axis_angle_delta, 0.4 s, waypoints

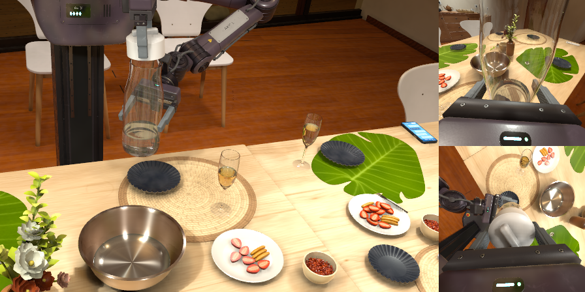R 473 62 385, 10 7 -99, 92 -38 6, 84. L 481 60 193, 71 -62 -34, -66 -75 0, 94. Camera 1493 -249 813, -75 39 -54, 39 91 13

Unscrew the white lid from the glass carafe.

right position: -0.4 -0.3 0.9; rotation: 0.56 -0.83 -0.01 6.8; gripper: 7.0
left position: 0.0 -0.1 0.2; rotation: -0.53 -0.84 0.12 0.2; gripper: 8.0
